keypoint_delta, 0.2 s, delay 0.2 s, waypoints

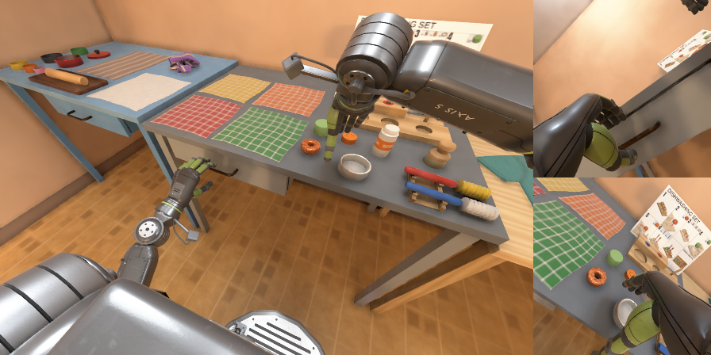R 150 266 366, 0 100 0, 37 0 93, 96, tips 15 -12 123, 21 106 124, 4 106 125, -13 107 122, -28 104 102. L -178 443 428, 37 45 81, -18 89 -41, 50, tips 15 -15 125, 21 -79 126, 4 -79 125, -12 -80 122, -27 -82 109. Base. Head 22 47. Camera 1225, 0 73 69, 100 0 0

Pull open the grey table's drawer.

R500500500500501501500501501 L503501505498506497500499502t500500500i500500499m500499500r500500500
